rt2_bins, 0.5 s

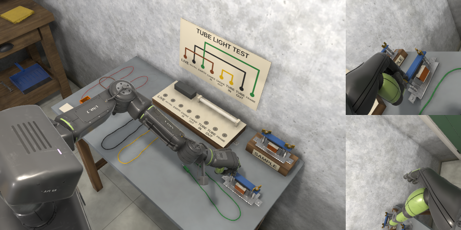R 432 -392 374, 75 66 -7, 60 -72 -35, 96, tips 15 -12 123, 21 106 124, 4 106 125, -13 107 122, -28 104 102. L 603 41 82, 30 -11 -95, -89 33 -32, 0, tips 21 -44 80, 17 -53 126, 6 -44 75, -10 -40 66, -22 -39 60. Base. Camera 137 -351 1048, 32 58 -75, 88 -48 1

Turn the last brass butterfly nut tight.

0 127 128 128 128 128 128 0 128 128 128 128 128 128 128 128 128 128 128 128 128 128 128 129 123 128 128 128 128 255 128 128 128 129 132 126 128 128 128 128 128 128 128 128 128 128 128 128
